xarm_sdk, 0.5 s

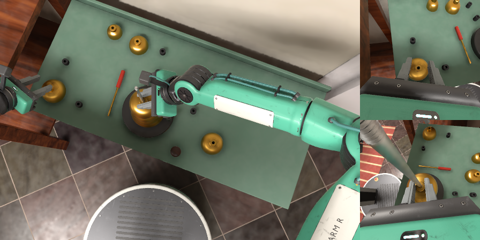R 541 14 191, -7 64 -76, 99 10 -1, 21. L 583 333 94, 54 -36 -76, -56 -83 0, 38. Base. Camera 368 -99 1081, 14 1 -99, 9 -100 1
right.set_servo_cartesian([541.3, 13.9, 190.9, -179.4, -40.1, 95.6])
right.set_gripper_position(166)
left.set_servo_cartesian([582.9, 333.5, 94.3, -179.8, -40.1, -33.9])
left.set_gripper_position(294)
base.move(0.0, 0.0, 0.0)

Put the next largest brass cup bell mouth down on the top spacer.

right.set_servo_cartesian([540.5, 14.0, 172.5, -179.6, -40.0, 95.7])
right.set_gripper_position(1)
left.set_servo_cartesian([582.6, 333.4, 94.4, -179.8, -40.1, -33.9])
